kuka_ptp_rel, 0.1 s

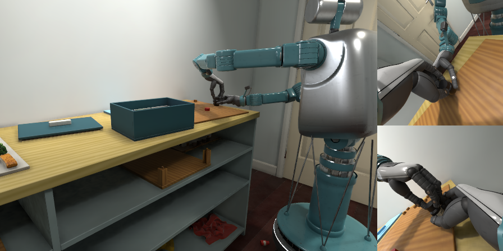R joints 60 -7 -77 64 -35 -27 166, 590 236 829, 20 96 -20, 98 -21 0, 23, tips 16 27 124, 24 64 124, 6 65 124. L joints 96 40 -84 61 121 -80 -80, 593 240 861, 0 0 -100, 11 99 0, 18, tips 17 -31 124, 23 -67 125, 6 -61 124. Torso joints 199. Base. Camera -435 1174 1068, 78 -56 -27, -58 -81 2

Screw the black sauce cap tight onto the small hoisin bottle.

R: PTP_REL {A1 0.01, A2 -0.05, A3 -0.02, A4 -0.04, A5 0.00, A6 -0.02, A7 -0.02}
R: GRIP(8.0)
R: SET_thumb({thumb_x -1.0, thumb_y -2.6, thumb_z 2.2})
R: SET_index({index_x -0.6, index_y 1.1, index_z 0.9})
L: PTP_REL {A1 -0.17, A2 0.14, A3 0.23, A4 0.14, A5 0.07, A6 -0.06, A7 -0.48}
L: GRIP(2.7)
L: SET_thumb({thumb_x -0.3, thumb_y -1.2, thumb_z -0.8})
L: SET_middle({middle_x -0.1, middle_y 1.2, middle_z -0.2})
